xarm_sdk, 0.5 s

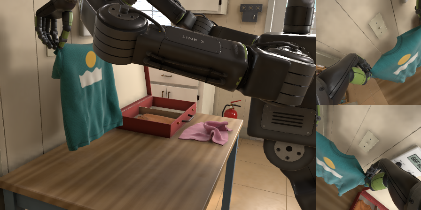R 625 -97 383, -1 0 -100, 99 13 -1, 1, tips 16 43 122, 21 58 125, 5 59 124, -12 55 121, -27 57 109. L 625 152 382, -1 1 -100, -99 14 1, 0, tips 16 -46 121, 21 -60 125, 4 -56 124, -13 -54 122, -28 -56 109. Base. Camera 56 838 461, 35 -90 -27, -93 -38 4
right.set_servo_cartesian([625.0, -97.0, 383.2, -179.7, -0.2, 97.5])
right.set_gripper_position(8)
right.move_thumb(16.3, 42.9, 121.7)
right.move_index(20.5, 58.2, 125.0)
right.move_middle(4.6, 59.4, 123.8)
right.move_ring(-12.4, 54.6, 121.4)
right.move_little(-27.2, 56.8, 109.1)
left.set_servo_cartesian([625.0, 152.4, 381.8, 179.4, 0.3, -98.0])
left.set_gripper_position(0)
left.move_thumb(16.0, -45.6, 121.3)
left.move_index(20.7, -60.2, 125.5)
left.move_middle(4.1, -56.1, 123.6)
left.move_ring(-12.6, -53.6, 121.5)
left.move_little(-27.7, -55.6, 109.3)
base.move(0.0, 0.0, 0.0)

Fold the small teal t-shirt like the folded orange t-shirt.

right.set_servo_cartesian([634.7, -96.9, 350.5, -180.1, 0.0, 97.5])
right.set_gripper_position(0)
right.move_thumb(17.3, 52.8, 117.6)
right.move_index(20.4, 49.7, 121.8)
right.move_middle(4.7, 56.9, 122.8)
right.move_ring(-12.4, 55.0, 121.4)
right.move_little(-27.5, 57.3, 109.1)
left.set_servo_cartesian([635.7, 152.7, 348.5, 179.7, 0.0, -97.8])
left.move_thumb(17.2, -54.3, 118.0)
left.move_index(20.1, -49.2, 121.5)
left.move_middle(4.2, -54.8, 123.0)
left.move_ring(-12.6, -53.6, 121.6)
left.move_little(-27.7, -55.5, 109.3)
base.move(0.0, 0.1, 0.0)
